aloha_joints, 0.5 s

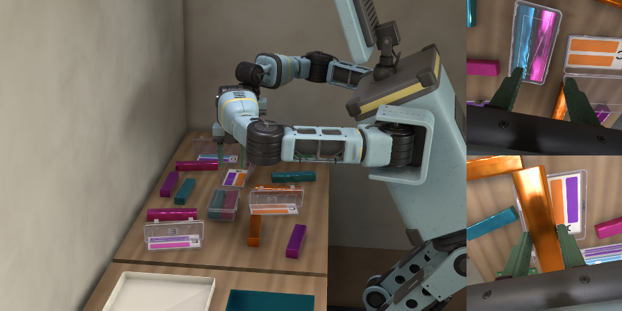R joints 124 25 -88 85 -85 95 -42, 555 -114 172, -1 -1 -100, 98 22 -1, 34. L joints 120 26 -85 88 92 -97 -18, 546 115 159, -1 1 -100, -99 -17 1, 55. Torso joints 389. Base. Camera -27 1970 950, 27 -89 -37, -96 -29 0
[2.100, 0.450, -1.483, 1.537, 1.603, -1.687, -0.308, 0.50, 2.163, 0.434, -1.536, 1.484, -1.481, 1.664, -0.736, 0.31, 0.389, 0.000, 0.000, 0.000]

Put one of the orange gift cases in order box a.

[2.099, 0.451, -1.482, 1.537, 1.603, -1.686, -0.308, 0.50, 2.147, 0.384, -1.546, 1.412, -1.503, 1.640, -0.663, 0.29, 0.389, 0.000, 0.000, 0.000]
